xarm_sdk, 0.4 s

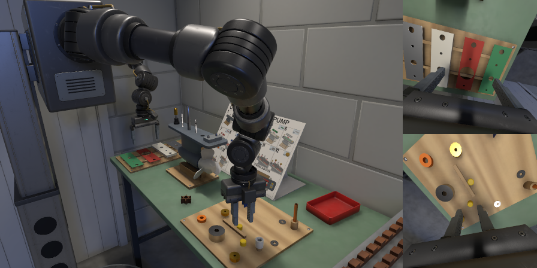R 349 -480 81, 0 0 -100, 95 -30 0, 34. L 359 243 98, 0 1 -100, -100 -3 0, 110. Base. Camera -77 -959 560, 50 80 -34, 84 -54 -3
right.set_servo_cartesian([348.9, -480.2, 81.4, -179.8, 0.2, 72.7])
right.set_gripper_position(260)
left.set_servo_cartesian([359.4, 242.5, 97.7, -179.9, 0.3, -88.3])
left.set_gripper_position(850)
base.move(0.0, 0.0, 0.0)

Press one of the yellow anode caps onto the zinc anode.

right.set_servo_cartesian([347.5, -491.9, 38.8, -180.2, 0.2, 76.5])
left.set_servo_cartesian([359.8, 242.8, 97.3, -180.0, 0.3, -88.3])
